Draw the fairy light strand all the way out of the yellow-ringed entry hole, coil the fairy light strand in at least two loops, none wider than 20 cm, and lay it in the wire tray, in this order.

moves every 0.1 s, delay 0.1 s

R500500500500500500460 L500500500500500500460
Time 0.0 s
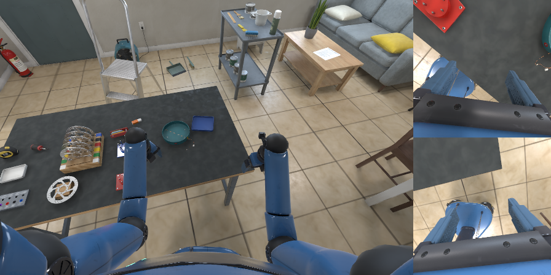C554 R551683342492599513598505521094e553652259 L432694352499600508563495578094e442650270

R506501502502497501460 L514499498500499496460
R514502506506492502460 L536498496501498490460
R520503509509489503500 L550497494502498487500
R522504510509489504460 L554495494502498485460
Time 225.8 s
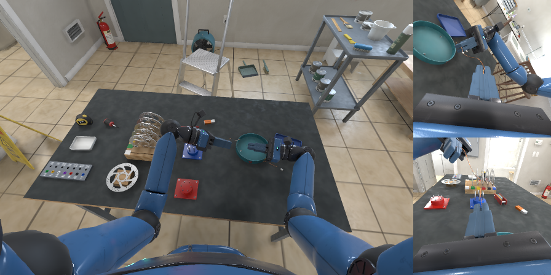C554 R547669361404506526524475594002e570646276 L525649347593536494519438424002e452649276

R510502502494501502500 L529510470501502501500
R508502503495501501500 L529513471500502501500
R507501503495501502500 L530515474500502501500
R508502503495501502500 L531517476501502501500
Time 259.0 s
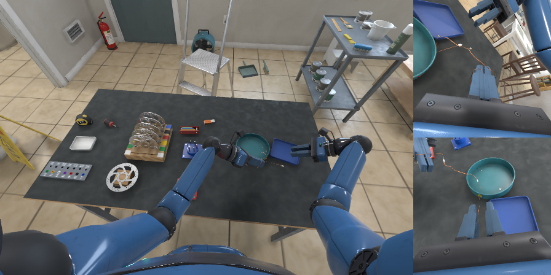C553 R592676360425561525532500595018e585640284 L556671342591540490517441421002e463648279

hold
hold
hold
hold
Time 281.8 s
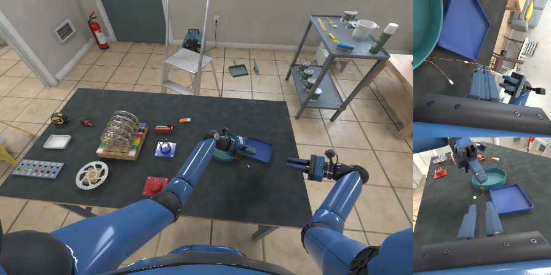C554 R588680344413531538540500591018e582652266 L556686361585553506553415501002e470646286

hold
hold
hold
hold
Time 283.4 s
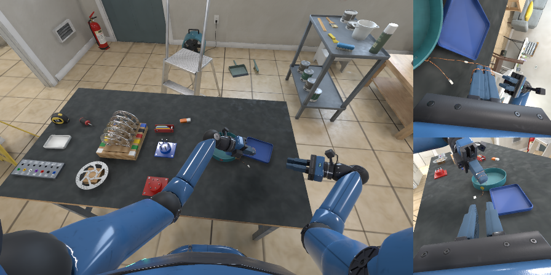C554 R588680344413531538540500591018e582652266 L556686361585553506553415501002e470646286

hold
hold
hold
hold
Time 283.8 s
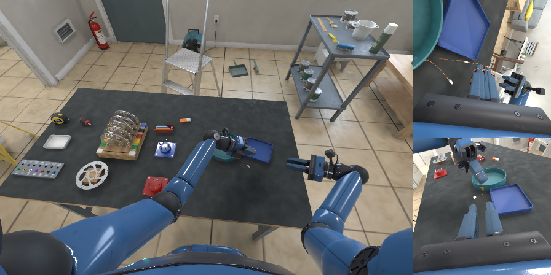C554 R588680344413531538540500591018e582652266 L556686361585553506553415501002e470646286

hold
hold
hold
hold
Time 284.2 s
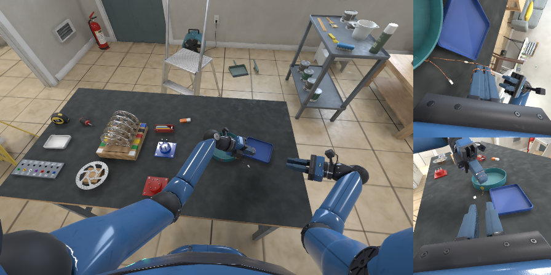C554 R588680344413531538540500591018e582652266 L556686361585553506553415501002e470646286

hold
hold
hold
hold
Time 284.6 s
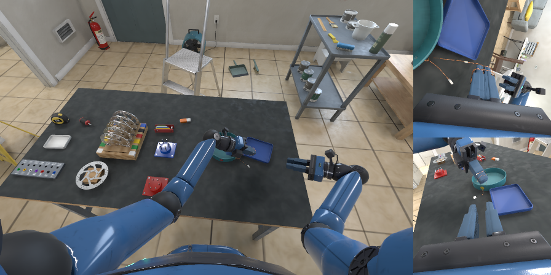C554 R588680344413531538540500591018e582652266 L556686361585553506553415501002e470646286

hold
hold
hold
hold
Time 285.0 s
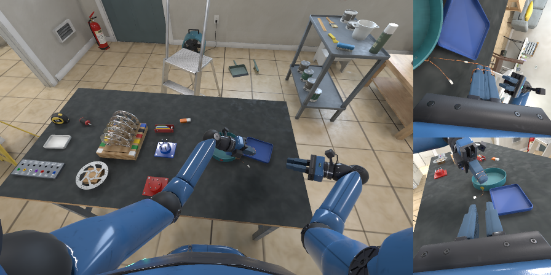C554 R588680344413531538540500591018e582652266 L556686361585553506553415501002e470646286

hold
hold
hold
hold
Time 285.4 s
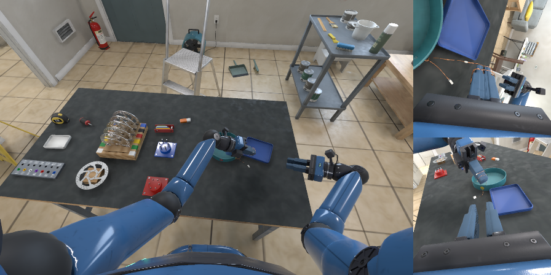C554 R588680344413531538540500591018e582652266 L556686361585553506553415501002e470646286

hold
hold
hold
hold
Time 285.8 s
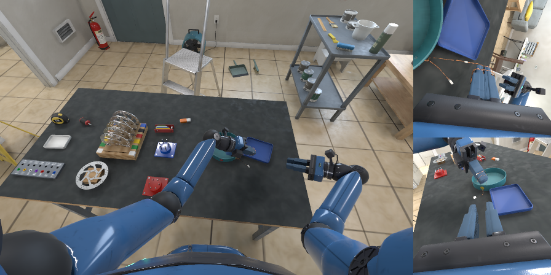C554 R588680344413531538540500591018e582652266 L556686361585553506553415501002e470646286

hold
hold
hold
hold
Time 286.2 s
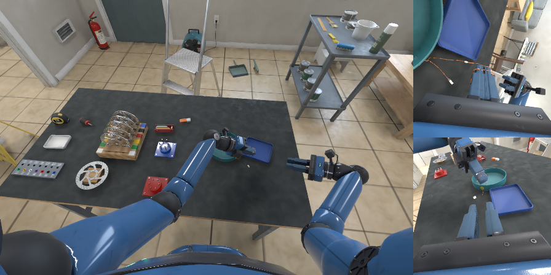C554 R588680344413531538540500591018e582652266 L556686361585553506553415501002e470646286

hold
hold
hold
hold
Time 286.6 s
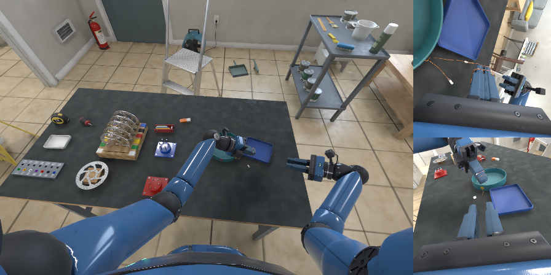C554 R588680344413531538540500591018e582652266 L556686361585553506553415501002e470646286

hold
hold
hold
hold
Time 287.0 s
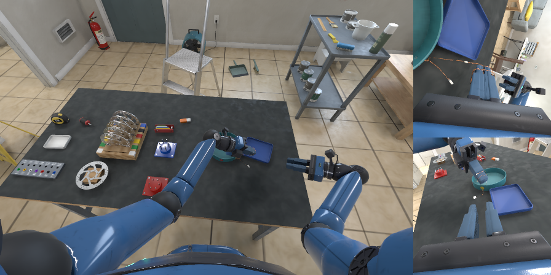C554 R588680344413531538540500591018e582652266 L556686361585553506553415501002e470646286

hold
hold
hold
hold
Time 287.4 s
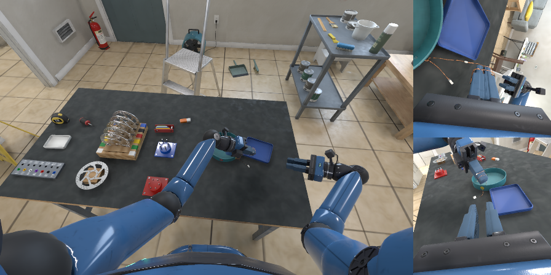C554 R588680344413531538540500591018e582652266 L556686361585553506553415501002e470646286

hold
hold
hold
hold
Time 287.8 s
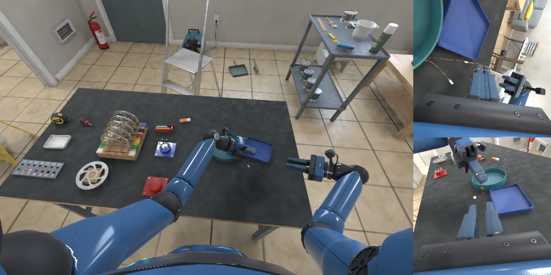C554 R588680344413531538540500591018e582652266 L556686361585553506553415501002e470646286

hold
hold
hold
hold
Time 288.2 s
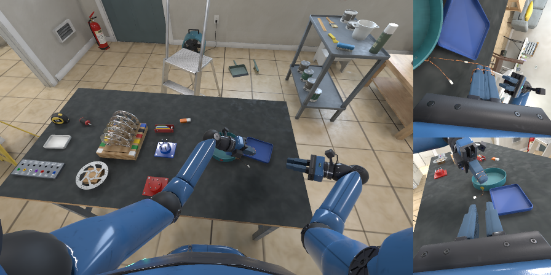C554 R588680344413531538540500591018e582652266 L556686361585553506553415501002e470646286

hold
R500499500
Re500506500 Le499507499
R500499500e499512499 Le499512498
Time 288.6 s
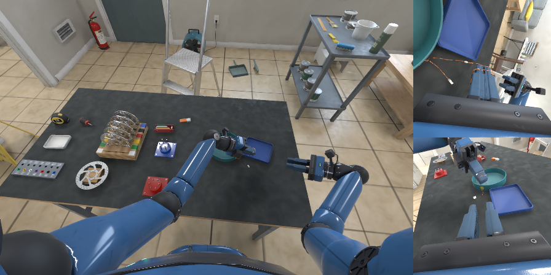C554 R588680344413531538540500591018e582652266 L556686361585553506553415501002e470646286

Re499515499 L500499500e499516498
Re500516499 L500498500e499517499
Re500518500 Le499518499
Re500519500 Le500519500
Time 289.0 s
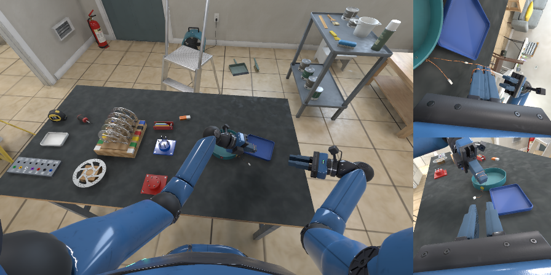C554 R588671348414532539541500591018e581649270 L556677365585553506553415500002e469643291

Re500518500 Le500518500
Re501517500 Le500517501
R500500500e501514501 L500500500e500514501
Re501511501 Le500511501
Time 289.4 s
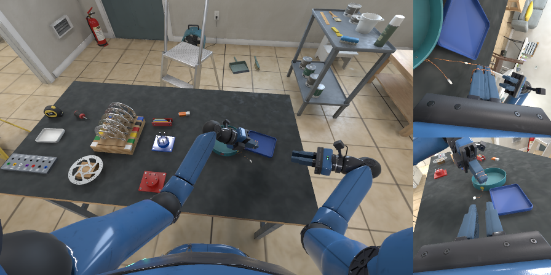C554 R586662347413532539541500591018e579648269 L554668364584553506553415501002e468642290

L500500500
hold
hold
hold
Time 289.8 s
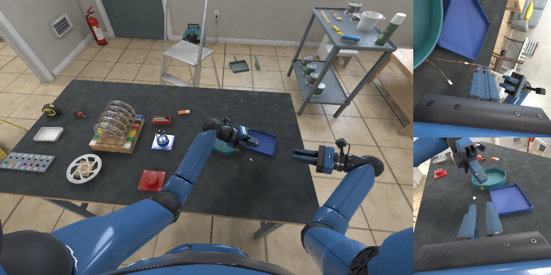C553 R586655346413531539541500591018e579644268 L554661363585553506553415501002e468638288

hold
hold
hold
hold
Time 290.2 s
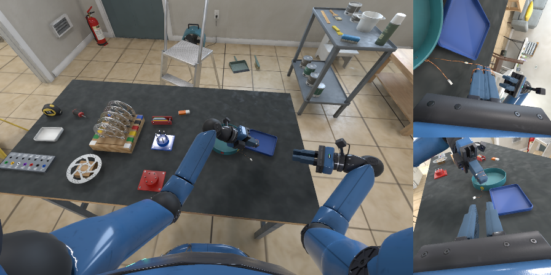C553 R586655346413531539541500591018e579644268 L554661363585553506553415501002e468638289

hold
hold
hold
hold
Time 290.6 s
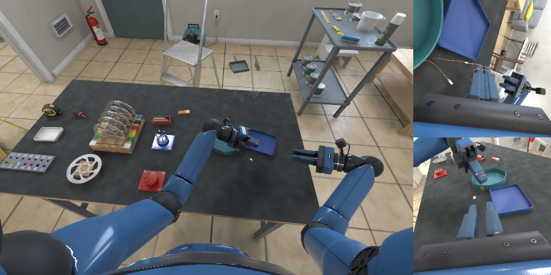C553 R586655346413531539541500591018e579644268 L554661363585553506553415501002e468638289

hold
hold
hold
hold
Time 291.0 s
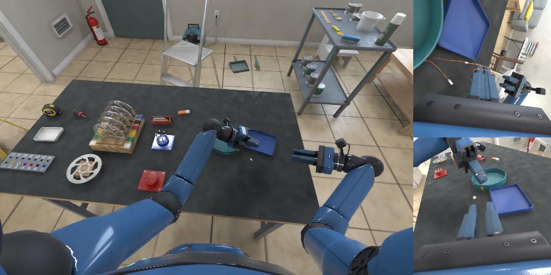C553 R586655346413531539541500591018e579644268 L554661363585553506553415501002e468638289

hold
hold
R494506503498504497500 L502505507506500502500
R488512507496508493500 L505510514511501504500
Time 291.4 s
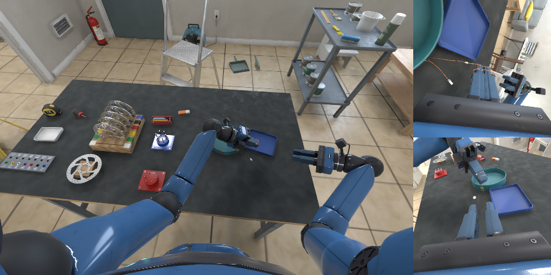C553 R585655346414532539541500591018e579644268 L554662363584553507553416500002e468638289

R486514508495509491500 L506511516512501505500
R486513507495509491500 L505510515512500505500
R486513507495509491500 L504510513512501506500
R488512506495508491500 L504509512512501507500
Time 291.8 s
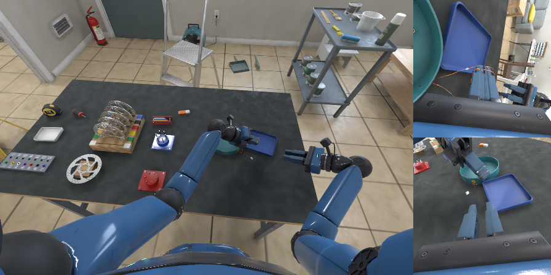C553 R579662349425546547553501585018e572647263 L556667370580558515560421484002e470636291

R493507504497505495500 L502507510510502510500
L500508508507503513500
R500501500 L500508506506503514500
L499507506506503514500
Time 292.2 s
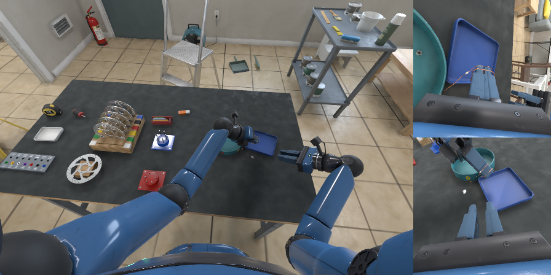C553 R577664351431553550559500581018e568648261 L557671374571567521570435471002e474633293

L498506505506503514500
L498506504506503514500
L498506503505503514500
L499506503504503514500
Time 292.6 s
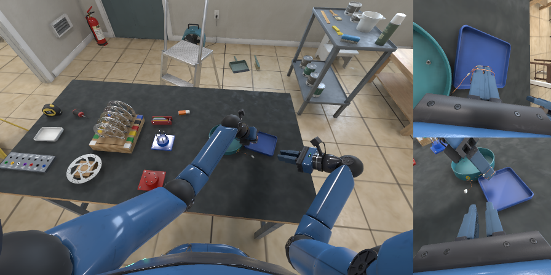C553 R577664351431552550559500581018e568648261 L556673376558578524580452464002e478630295

L499507502501503515500
L499507501497503515500
L499507500495502514500
L499507500494502515500
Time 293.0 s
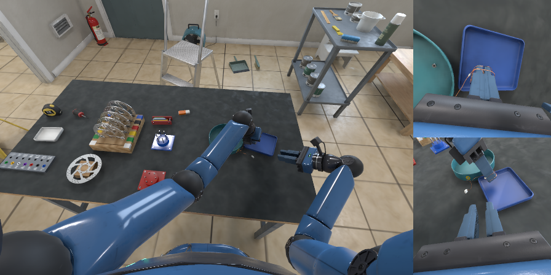C553 R577664351431552550559500581018e568648261 L556677377539590521587472459002e485623299

L499507500494503515500
L499505499495503513500
L499503499497501508500e514475511
L499500499499500503500
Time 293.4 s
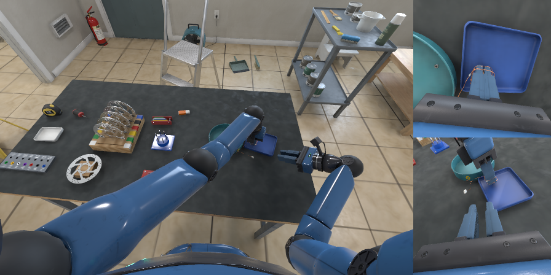C553 R577664351431552550559500581018e568648260 L556680377520597513590487457002e494607308

hold
hold
hold
hold
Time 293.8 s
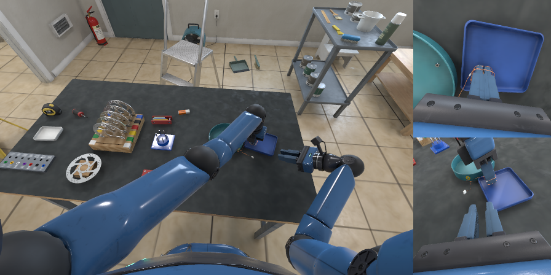C553 R577663351431552550558500581018e568648261 L555679377519597512590488458002e496605308

hold
L500500500
hold
hold
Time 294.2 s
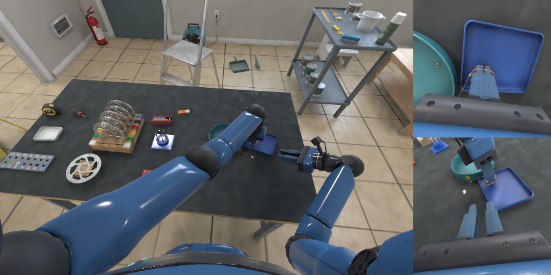C553 R577664351431552550558500581018e568648261 L555679377519597512590488458002e495605308

hold
hold
hold
hold
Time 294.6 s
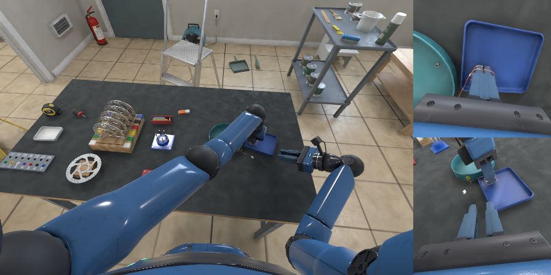C553 R577664351431552550558500581018e568648261 L555679377519597512590488458002e495605308

hold
hold
hold
hold
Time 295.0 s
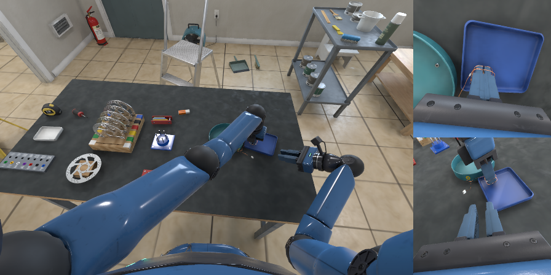C553 R577664351431552550558500581018e568648261 L555679377519597512590488458002e495605308

hold
hold
hold
hold
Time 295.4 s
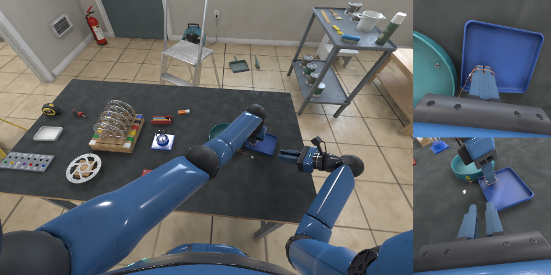C553 R577664351431552550558500581018e568648261 L555679377519597512590488458002e495605308

hold
hold
hold
hold
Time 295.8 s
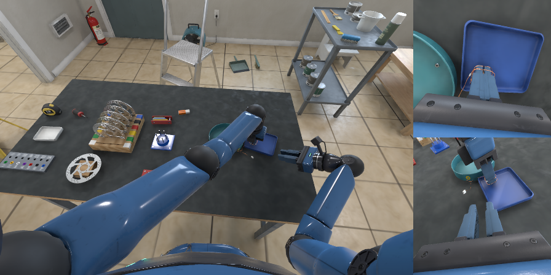C553 R577664351431552550558500581018e568648261 L555679377519597512590488458002e495605308

hold
hold
hold
L500500500500500500510
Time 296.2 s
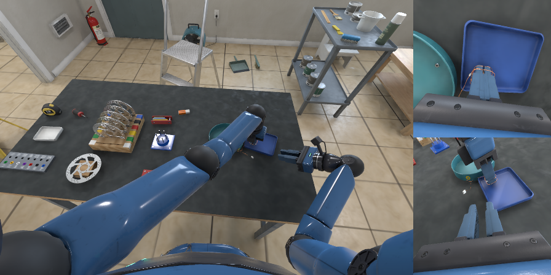C553 R577664351431552550558500581018e568648261 L555679377519597512590488458002e495605308

L500500500500500500506
hold
L500499500
hold
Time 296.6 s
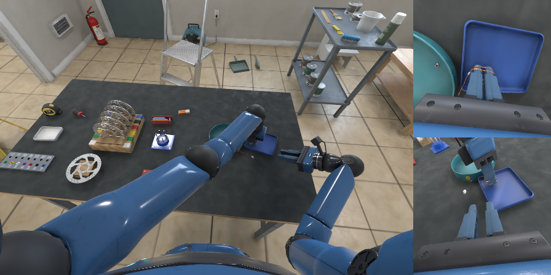C553 R577664351431552550558500581018e568648261 L555679377519597512590488458008e496605309

hold
hold
L499497500
L499495499
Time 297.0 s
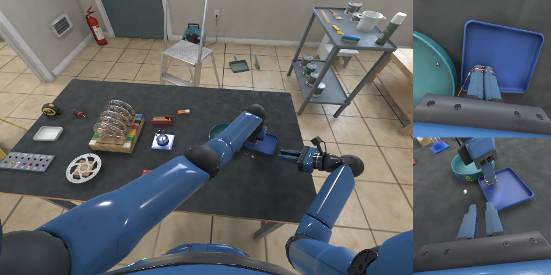C553 R577664351431552550558500581018e568648261 L555679377519597512590488458006e496605309

L499494499
L499494499
L499494499
L498495499
